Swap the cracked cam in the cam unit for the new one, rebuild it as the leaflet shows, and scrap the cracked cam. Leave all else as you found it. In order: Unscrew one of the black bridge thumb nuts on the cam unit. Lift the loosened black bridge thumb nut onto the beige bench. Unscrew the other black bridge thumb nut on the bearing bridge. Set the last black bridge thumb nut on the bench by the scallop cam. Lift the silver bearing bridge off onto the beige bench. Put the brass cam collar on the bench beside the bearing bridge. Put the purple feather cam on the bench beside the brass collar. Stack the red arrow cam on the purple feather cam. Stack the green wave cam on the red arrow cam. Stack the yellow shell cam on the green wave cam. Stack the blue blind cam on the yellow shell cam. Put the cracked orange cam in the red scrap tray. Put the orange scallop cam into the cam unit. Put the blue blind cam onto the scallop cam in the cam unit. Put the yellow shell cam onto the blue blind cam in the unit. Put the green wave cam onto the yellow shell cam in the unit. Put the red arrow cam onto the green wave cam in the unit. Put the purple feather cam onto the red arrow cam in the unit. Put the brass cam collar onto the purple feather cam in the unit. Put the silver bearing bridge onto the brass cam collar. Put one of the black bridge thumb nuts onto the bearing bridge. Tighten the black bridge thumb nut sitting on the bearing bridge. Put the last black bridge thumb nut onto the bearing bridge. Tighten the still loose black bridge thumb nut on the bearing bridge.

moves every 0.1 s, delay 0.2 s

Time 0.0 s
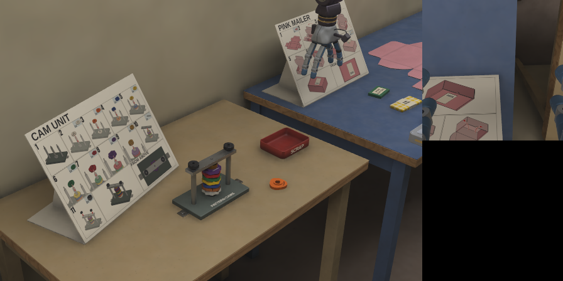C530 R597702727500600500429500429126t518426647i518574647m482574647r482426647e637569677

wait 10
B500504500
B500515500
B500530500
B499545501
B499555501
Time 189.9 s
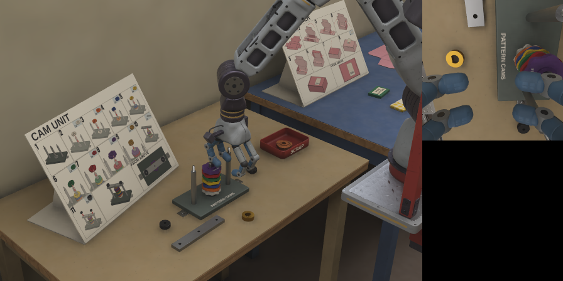C530 R522718583500600500429500571042t518471630i518529630m482528630r482471630e582582587

R519534486
R511529492
R504518497
hold
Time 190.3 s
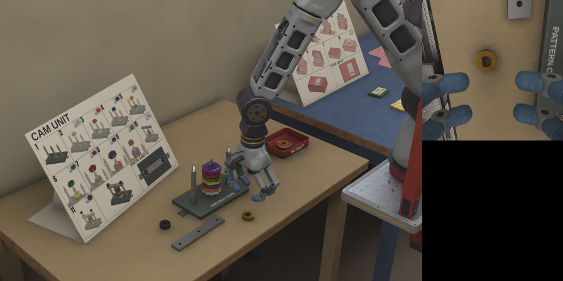C530 R531731576501600500429500571042t518471630i518529631m482528631r482471631e576586583

hold
hold
R500512500500498500500
R499523500500497500500
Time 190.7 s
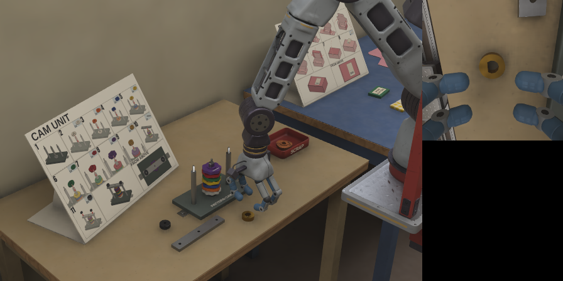C530 R531733576500600500429500570042t518471630i518529631m482528631r482471631e575587583

R499525500
R500517500
R500511501
R500507500
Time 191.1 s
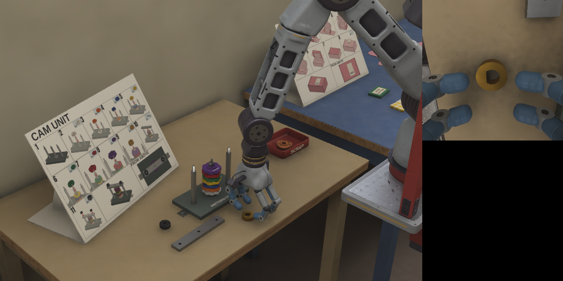C530 R531742576501600500427500569042t518471630i518529631m482528631r482471631e569593582

R500504500
hold
hold
Rt500504500i500497500m500496500r500504500
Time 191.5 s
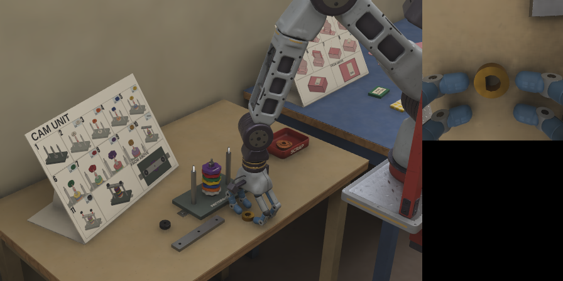C530 R531744576500600500427500569042t518471630i518529631m482528631r482471631e568594582

Rt500507500i500493500m500493500r500507500
Rt500510500i500490500m500490500r500510500
Rt500509500i500489500m500489500r500511500
Rt500499500i500498500m500490500r500511500
Rt500500497i500491495m500494496r500506496
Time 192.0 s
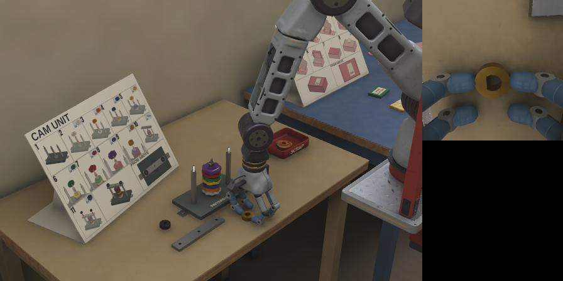C530 R531744576500600500427500569028t518479631i518523631m482519631r482480631e568594582

Rt500506494i500483490m500489492r500511492
Rt500513493i500478487m500485489r500514489
Ri500481490m500489493r500511493
Rt500518493i500477489m500489496r500511496
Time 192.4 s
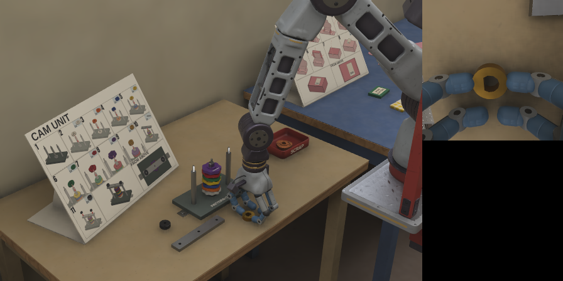C530 R531744576500600500427500569026t519477629i518520629m482506623r482493624e568594582

Rt500518492i500476488
hold
Ri500474486m500489494
R500496500
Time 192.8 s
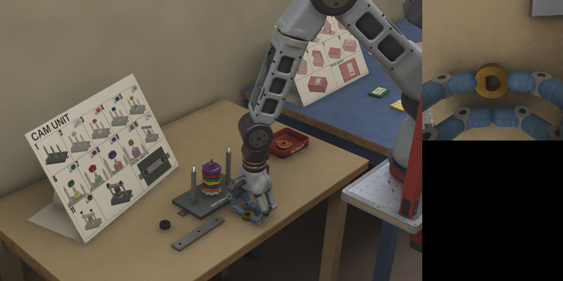C530 R531744576500600500427500569026t519479630i518521631m482506626r482493626e568594582

R500490500
R498478501
R496466504
R491456509
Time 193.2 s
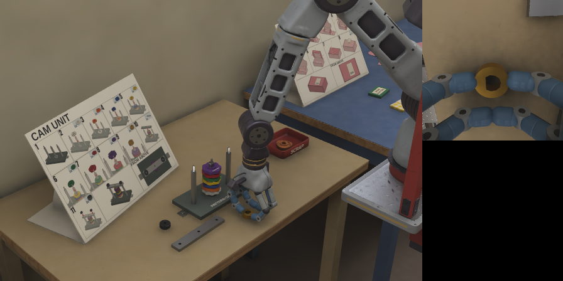C530 R530739576500600500427500569026t519479631i518520631m482506626r482493626e571591582

R484454516500501500500
R477456522
R472461527
R469468531
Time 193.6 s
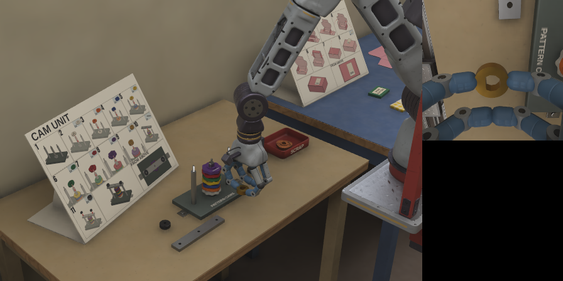C530 R524721582500600500428500569026t519479631i518520631m482506626r482493626e581583587

R466475533500501500500
R468485531
R475496524
R485503515
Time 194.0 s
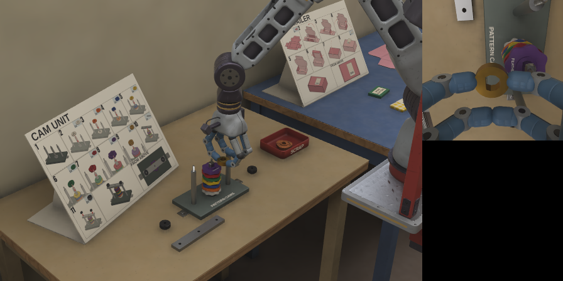C530 R510710597500600499429501570026t519479631i518520631m482506626r482493626e580583594

R493503507
hold
hold
hold
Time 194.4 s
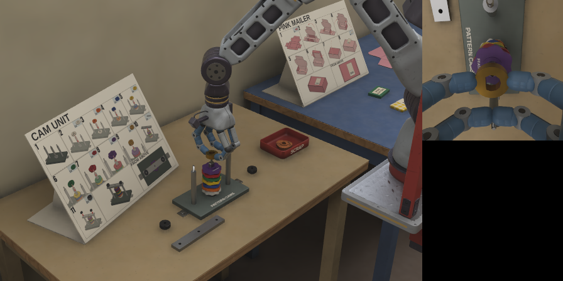C530 R507711599500600500429500570026t519479631i518520631m482506626r482493626e577585596

R501505499500501500500
R501510499500502500500
R501512500
R500510500
R500508500
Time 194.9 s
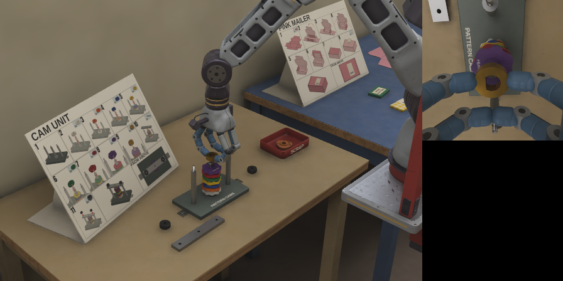C530 R508714599500600500430500571026t519479631i518520631m482506626r482493626e576586596

R500507500i501474484r500511492
hold
hold
R501500500
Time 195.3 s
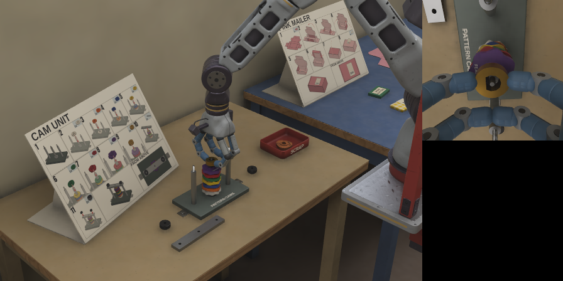C530 R507717599500600500430500571026t519479631i518521631m482506626r482493626e574588596

hold
hold
R501503500
R501505500t500512494i501479489m500492495r500508495
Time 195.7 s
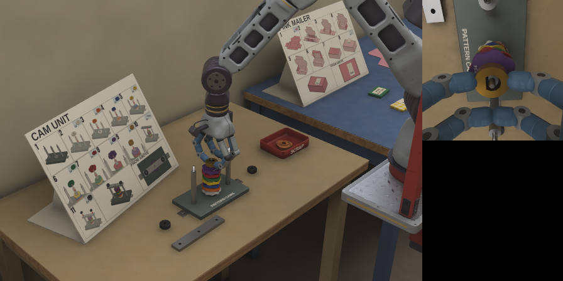C530 R507717599500600500430500571026t519479631i518521631m482506626r482493626e574588596

R501505500t500504498i500492497m500497498r500503498
Rt500499500i500499500m500500501r500499500
Ri500501500m500501500
Rt500499500r500499500
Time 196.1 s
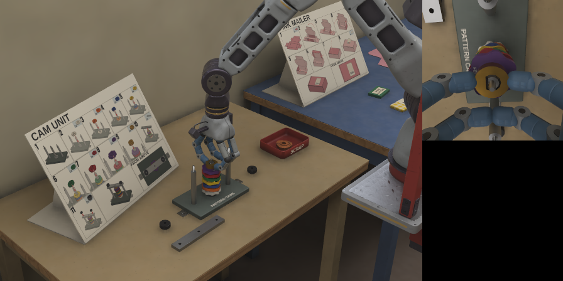C530 R507718599500600500430500571028t519478631i518522632m482506627r482492627e574588596

Rt500499500m500502500r500499500
Rt500497500i500502500m500503500r500497500
Rt500494499i500505499m500510501r500490501
Rt500493500i500509499m500517503r500484503
Rt499497500i500506499m500516503r500485503
Rt499498501i500504500m500513503r500488503
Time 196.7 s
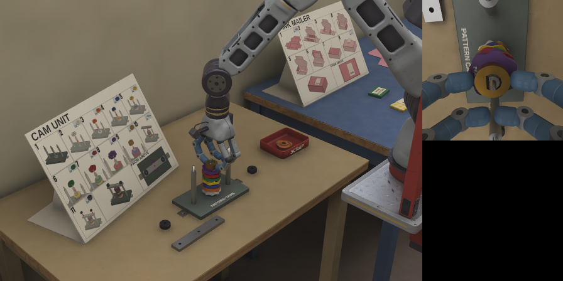C530 R508719599500600500430500571037t519473630i518526631m482512627r482486627e574588596

Rt499500500
Ri500499500m500504501
Rt500501500m500502500r500498500
hold
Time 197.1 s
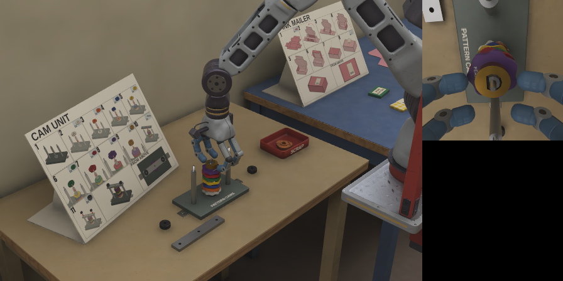C530 R508719599500600500430500571045t518470631i518531631m482527631r482472631e574588596

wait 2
R500488500
R499476498i500499500
R497471488
R494476476500499500500
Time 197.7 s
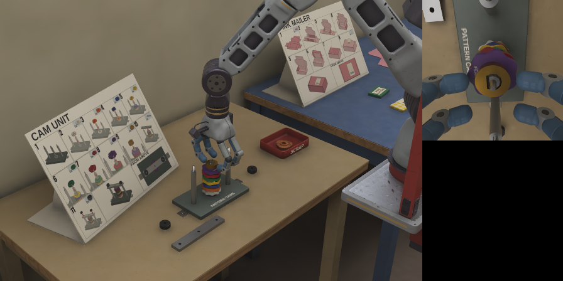C530 R507714599500600500430500571043t518471631i518530631m482529631r482471630e576586596

R490484462
R487494452500499500500
R486504447
R487512448500499500500
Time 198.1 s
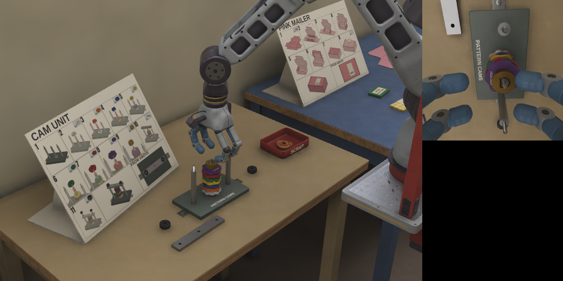C530 R504707588500600500429500571042t518471631i518529631m482529631r482471630e578585589

R487521451500499500500
R489529454500499500500
R491538462499499500500
R493544471499499500500
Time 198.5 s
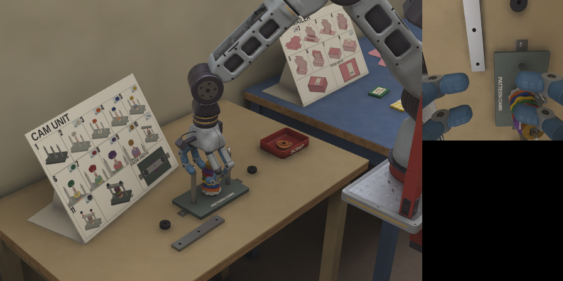C530 R498715564500600501428500570042t518471631i518529631m482529631r482471630e570592578

R495543483
R498536491500499501500
R499521497
R500508499
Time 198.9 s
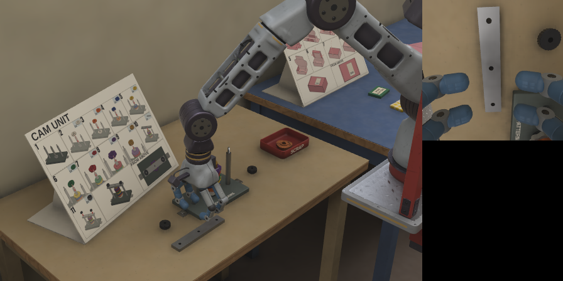C530 R496730556501600500428500569042t518471631i518529631m482529631r482471630e562603572

hold
hold
R500506500
R500513500
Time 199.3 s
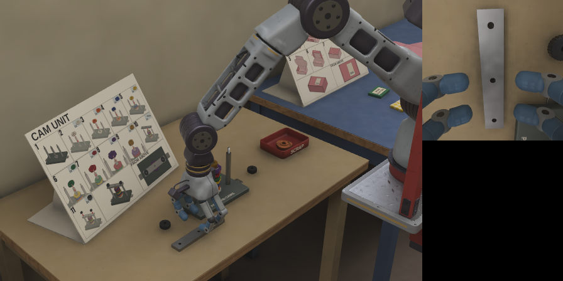C530 R496733556500600500427500568042t518471631i518529631m482529631r482471630e561604572

R500517501
R500516501
R500515500
R500513500
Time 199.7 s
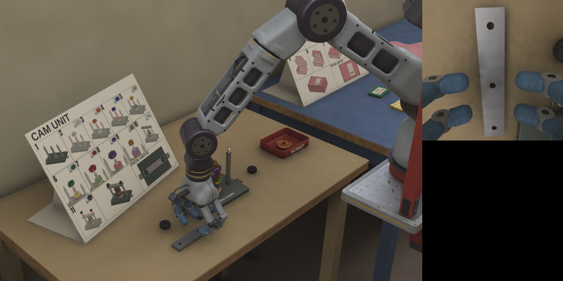C530 R496739556500600500427500568042t518471631i518529631m482529631r482471630e558607571

R500509500
R500507500
hold
hold
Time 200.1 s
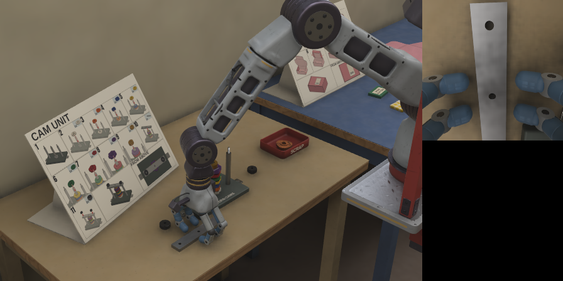C530 R496743556500600500427500568042t518471631i518529631m482529631r482471630e557610571

Rt500502500i500498500m500498500r500502500
Rt500505500i500495500m500495500r500505500
Rt500509500i500491500m500492500r500508500
R500501500t500511500i500489500m500489500r500510500
Ri500488500m500488500r500511500
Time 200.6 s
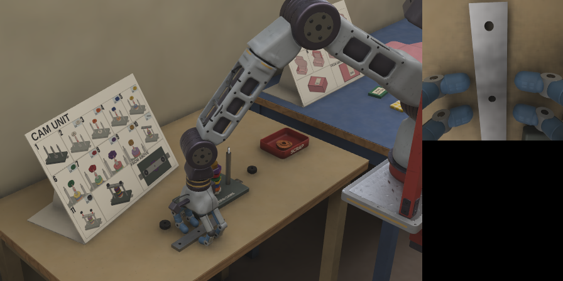C530 R496744556500600500427500568036t518474631i518526630m482526630r482474630e557610571

Rt500498500i500500501m500498500r500505500
Rt500497498i500496498m500497498r500503498
Rt500502496i500489494m500490494r500511494
Rt500508495i500482490m500482490r500517490
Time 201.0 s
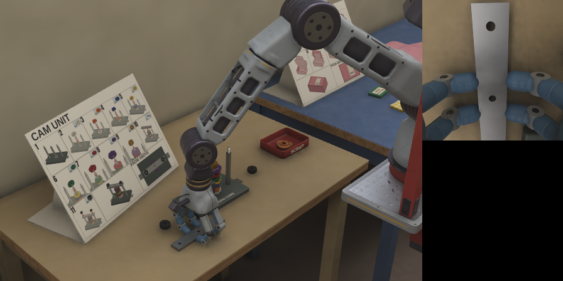C530 R496743556500600500427500568026t518479631i518520631m482520631r482480631e557610571

Rt500509495i500483490m500482490r500518490
Ri500485492m500483491
hold
hold
R500493500
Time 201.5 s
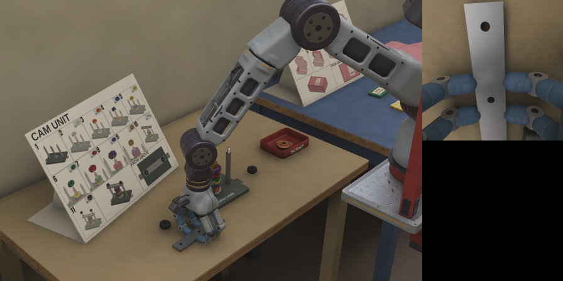C530 R496744556500600500427500568023t518479629i518517630m482519630r482480630e556610571

R500485500
R500471501
R501460504
R502451510
R503451516500501499500
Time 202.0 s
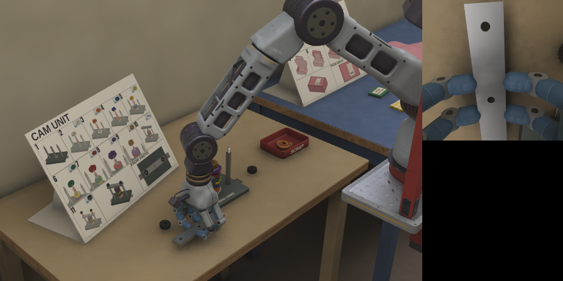C530 R496736556499600500427499568023t518479629i518517630m482519630r482480630e561603572

R504454525
R506459533
R508468541500501500500
R510477547
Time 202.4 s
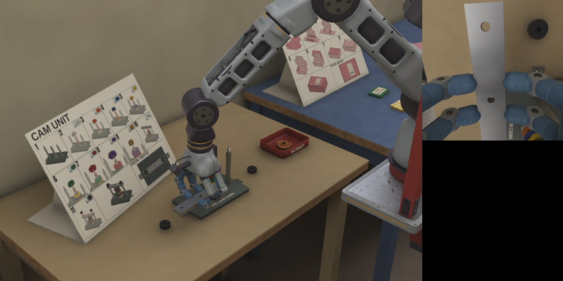C530 R498716564500600500428500569023t518479629i518517630m482519630r482480630e570592579

R510488551
R510495551
R509501545500501499500
R507503536
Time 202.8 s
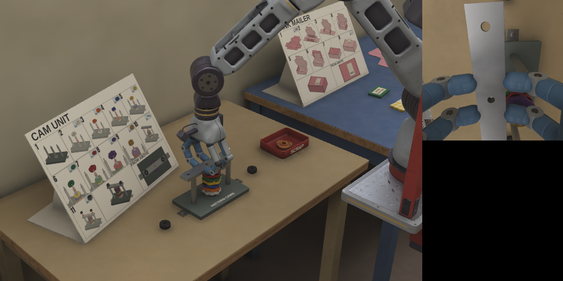C530 R502708586500600500428500570023t518479629i518517630m482519630r482480630e576586590

R504503521
hold
R500500500
hold
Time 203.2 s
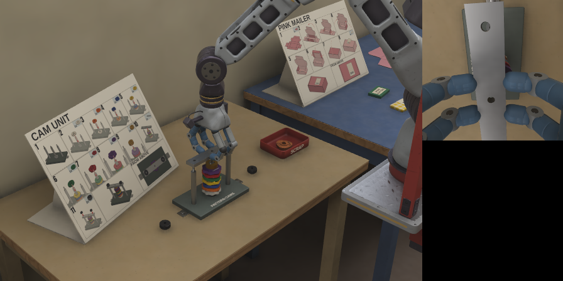C530 R504709596500600499429501570023t518479629i518517630m482519630r482480630e577586594

hold
R499503500501501500500
R499506500501503500500
R499508500
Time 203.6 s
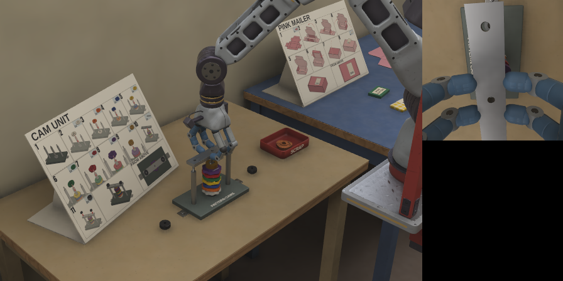C530 R504710596500600500429500571023t518479629i518517630m482519630r482480630e576586594

R500506500
R500504500
hold
hold
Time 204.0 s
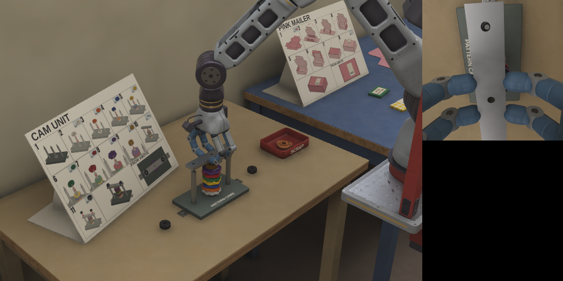C530 R504712596500600501431500572023t518479629i518517630m482519630r482480630e575587594

hold
R500503500
R500506500
R500508500
R500507500t500506497i500488494m500487493r500514493
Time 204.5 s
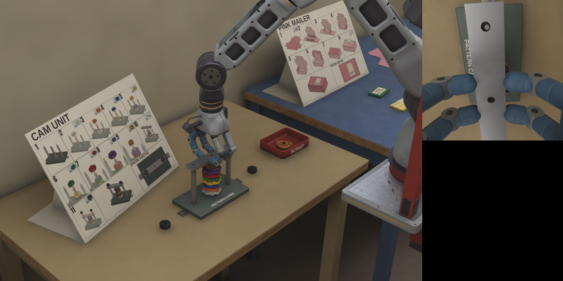C530 R504714596501600501431500572023t518479629i518517630m482519630r482480630e574588594

Rt500502499i500496498m500495498r500505498
Rt500499500i500500501m500500501r500500501
R500500500i500501500m500501500r500499500
Rt500499500
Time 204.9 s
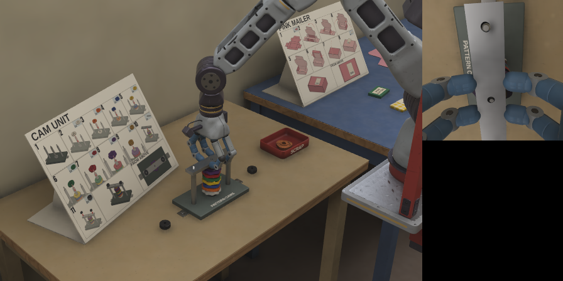C530 R504715596500600501431500572025t518477629i518518630m482520631r482479631e573589594

Ri500501499m500501499r500500499
Rt500497500i500503500m500503500r500498500
Rt500495501i500508500m500506500r500495500
Rm500506500r500495500
Rt501499501i500505500m500504500r500497500
hold
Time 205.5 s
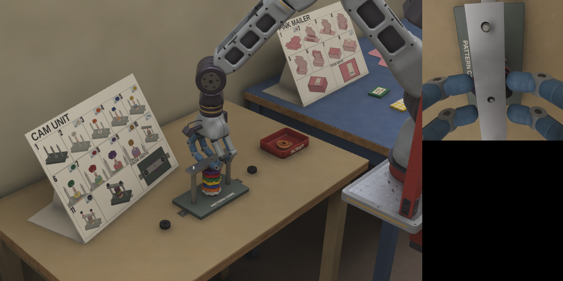C530 R504715596500600501431500572034t518473630i518524630m482524630r482475630e573589594

hold
Rm500501500r500499500
Rt500498500i500502500m500502500r500498500
hold
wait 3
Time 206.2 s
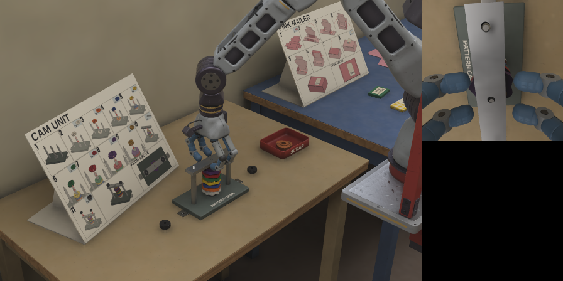C530 R504715596500600501431500572041t519471630i518528630m482528630r482472630e573589594

R500490500
R502480502t500502500i500499500m500499500r500501500
R509479510499496501500t500503500i500498500m500498500r500503500
R517487521499492500500t500505498i500494498m500494498r500506498
R526496531500489500500t500501500i500499500m500499500r500501500
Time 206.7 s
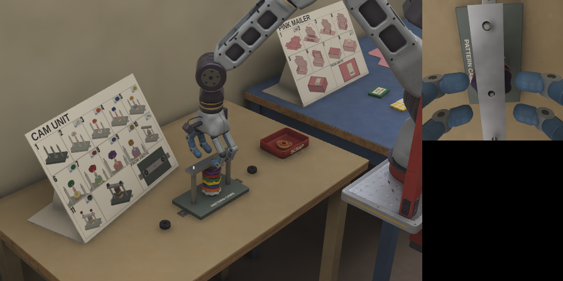C530 R504710597500600501430500572040t519472630i518528630m482528630r482472630e577585595

R531504536500487500500t500499501
R534510539500486500500t500498501
R533514539500485500500i500501501
R532519537501485500500
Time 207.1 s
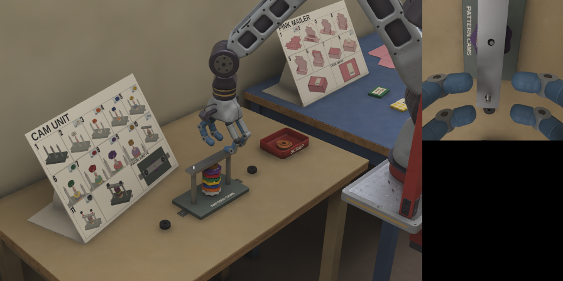C530 R515710610500600500419500559036t519474631i518526630m482526630r482474630e584581601

R530524535501486499500
R528530532500486499500
R524534528500486500500
R517535520501488500500
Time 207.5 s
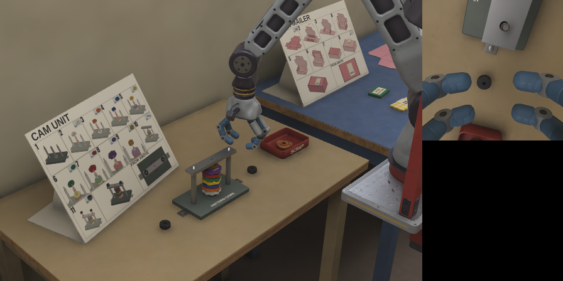C530 R528718625500600500409500541038t519473630i518527631m482526630r482474630e584582610

R510531511501490500500
R504519504
R501507501500498500500
hold
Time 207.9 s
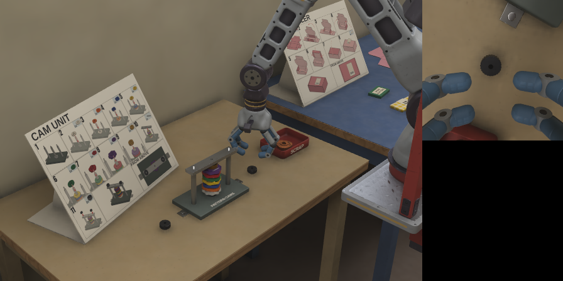C530 R535732632500600500403500526038t519473630i518527631m482526630r482474630e579587616

hold
R500509500
R499518500
R499522500
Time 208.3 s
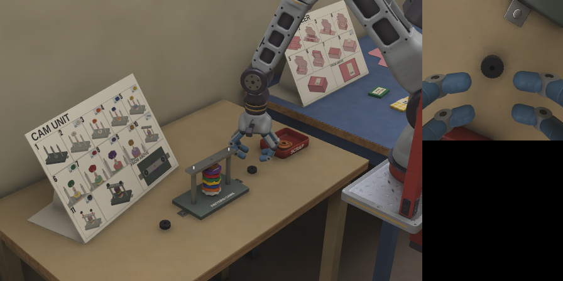C530 R535733632500600500403500525038t519473630i518527631m482526630r482474630e578588616

R500519500
R500515500
R500509500
R500504500
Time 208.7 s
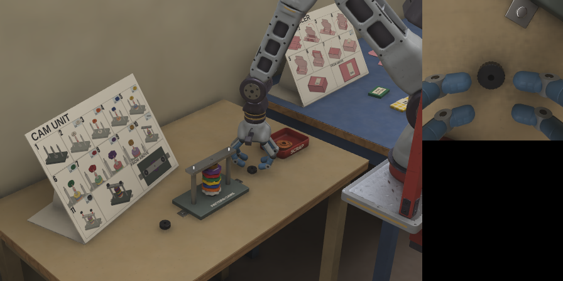C530 R534741632500600500403500525038t519473630i518527631m482526630r482474630e572593618

hold
hold
R500500500t500502500i500498500m500499500r500501500
Rt500506500i500495500m500495500r500505500
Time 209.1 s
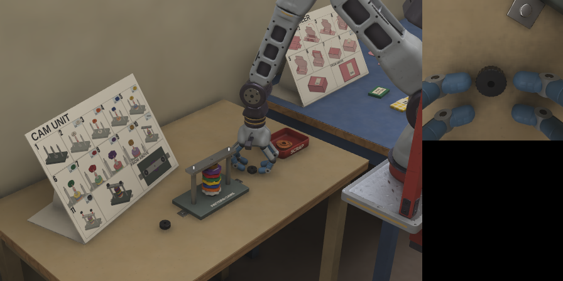C530 R534743632500600500403500525038t519473630i518527631m482526630r482474630e572594618

Rt500509500i500492500m500492500r500508500
Rt500511500i500489500m500489500r500511500
Rt500508500i500489500m500489500r500511500
Rt500494499i500500499m500495500r500505500
Rt500496499i500498498
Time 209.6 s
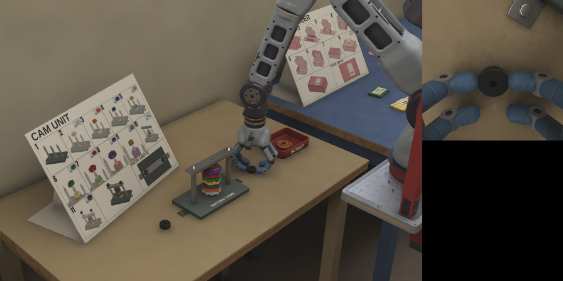C530 R534743632500600500403500525023t519482631i518521632m482518630r482482630e572594618

Rt500501498i500492496m500497498r500503498
Rt500509497i500486494m500490495r500510495
Rt500511495i500483492m500487492r500513492
Ri500485493m500490495
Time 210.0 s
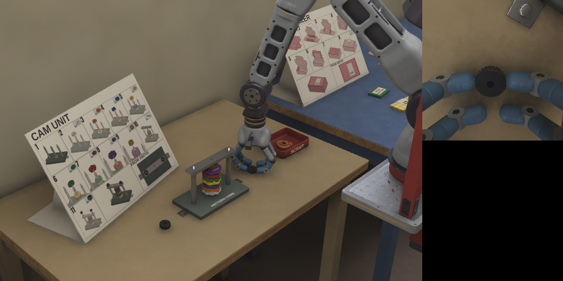C530 R534743632500600500403500525023t519479631i518517630m482511628r482489629e572594618

Rt500512495i500483493m500493497r500507497
hold
Ri500483492
hold
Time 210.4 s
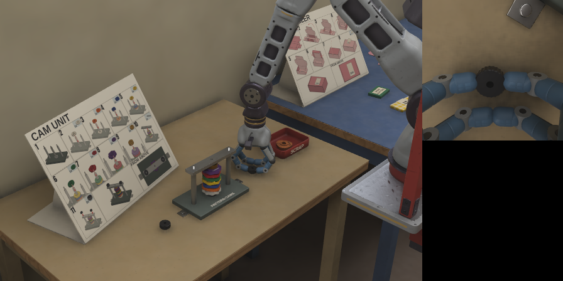C530 R534743632500600500403500525021t519480631i518517631m482506627r482494627e572594618

R500499500
R500494500
R500487500500498500500
R500480499500484500500
